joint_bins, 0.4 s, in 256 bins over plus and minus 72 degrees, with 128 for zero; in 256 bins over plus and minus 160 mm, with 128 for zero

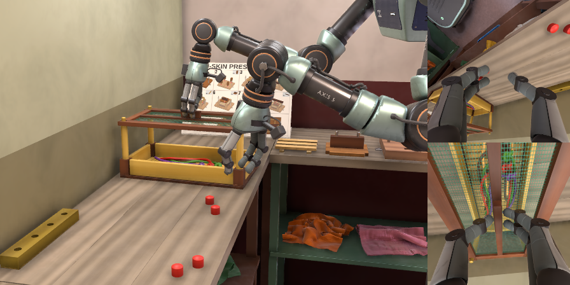R joints 34 -9 77 -8 -101 -77, 622 -172 986, 18 0 -98, 19 98 4, 17, tips 0 -18 145, 12 16 147, -12 16 147. L joints 2 16 115 27 -101 -123, 465 251 958, 24 -19 -95, 68 73 3, 32, tips 0 25 145, 12 -24 147, -12 -24 147. Torso joints 825. Base. Camera 420 1272 1278, 9 -96 -26, -100 -9 0

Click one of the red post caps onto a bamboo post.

133 127 134 127 117 127 64 128 126 129 128 131 128 128 131 128 137 140 97 136 142 134 65 128 128 128 128 128 128 128 128 128 128 128 128 128
